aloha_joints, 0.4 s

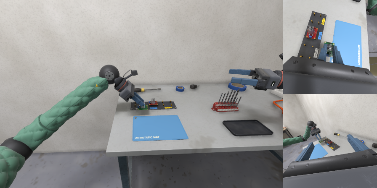R joints 10 50 32 126 -68 66 -23, 583 -449 238, 58 81 -7, 82 -58 0, 110. L joints 62 28 -50 115 -90 81 -18, 664 -68 79, -5 -69 -72, -100 8 0, 19. Torso joints 450. Camera 150 -13 416, 87 -9 -49, -11 -99 0
[1.085, 0.497, -0.865, 2.009, -1.568, 1.414, -0.311, 0.17, 0.174, 0.874, 0.563, 2.195, -1.183, 1.155, -0.402, 1.00, 0.450]

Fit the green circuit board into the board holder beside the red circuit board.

[1.086, 0.501, -0.862, 1.978, -1.568, 1.413, -0.333, 0.00, 0.173, 0.874, 0.564, 2.195, -1.183, 1.156, -0.403, 1.00, 0.450]
